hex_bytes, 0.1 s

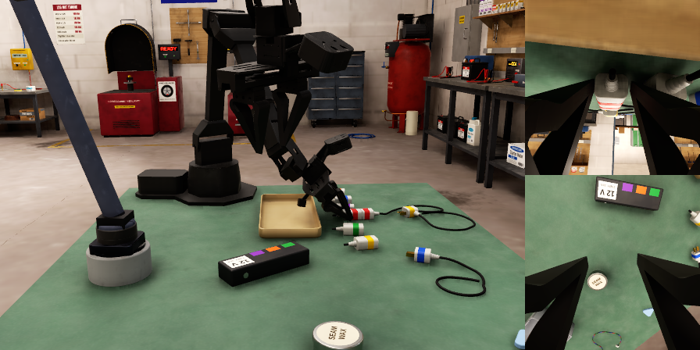R 12 113 646, 2 99 11, 71 -9 69, 44. L 173 329 995, 70 71 4, -6 0 100, 32. Camera 344, 0 24 97, 100 2 0

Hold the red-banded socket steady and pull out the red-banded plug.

8008008008008008005557FB8128057F47F97F7C69
